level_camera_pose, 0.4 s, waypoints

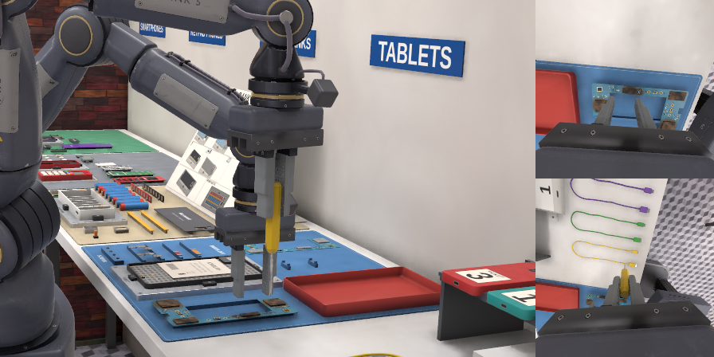R 16 226 1046, 0 100 0, -77 0 -63, 15. L -6 402 1282, 0 100 0, -91 0 -41, 36. Base. Camera 1301, 1 18 98, 100 -4 0
R504557512500600500423500437015 L499601571500600500409500459036 B500500500

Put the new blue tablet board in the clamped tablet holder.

R504557512500600500423500437000 L507599610500600500409500459036
